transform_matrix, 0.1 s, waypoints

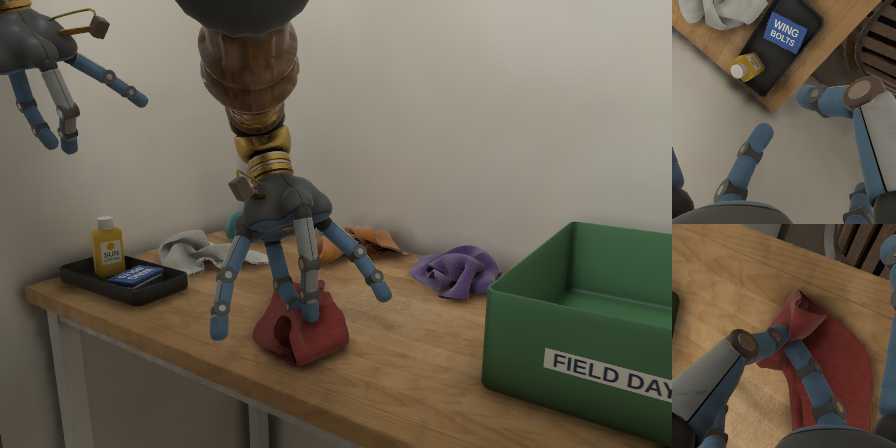R 373 -101 57, -26 -46 -85, 42 74 -53, 0, tips 0 -6 180, 116 0 177, 1 13 177, -116 0 177. L 320 301 257, 26 0 -97, -17 -98 -4, 41, tips 0 30 179, 146 0 158, 0 -30 179, -144 0 160. Base. Camera -181 -481 339, 83 50 -25, 52 -86 0
right matrix: -0.872 0.418 -0.257 0.373 0.490 0.737 -0.465 -0.101 -0.005 -0.531 -0.847 0.057; gripper: 0.000; thumb: 0.000 -0.006 0.180; index: 0.116 0.000 0.177; middle: 0.001 0.013 0.177; ring: -0.116 0.000 0.177
left matrix: 0.951 -0.170 0.257 0.320 -0.176 -0.984 -0.003 0.301 0.254 -0.042 -0.966 0.257; gripper: 0.041; thumb: 0.000 0.030 0.179; index: 0.146 0.000 0.158; middle: 0.000 -0.030 0.179; ring: -0.144 0.000 0.160
base: 0.000 0.000 0.000

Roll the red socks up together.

right matrix: -0.864 0.417 -0.281 0.374 0.503 0.718 -0.481 -0.099 0.001 -0.557 -0.830 0.056; thumb: 0.000 0.021 0.161; middle: 0.000 -0.017 0.156; ring: -0.115 0.000 0.177
left matrix: 0.950 -0.176 0.259 0.319 -0.181 -0.984 -0.006 0.301 0.256 -0.041 -0.966 0.257; gripper: 0.039; middle: 0.000 -0.031 0.178; ring: -0.147 0.000 0.157
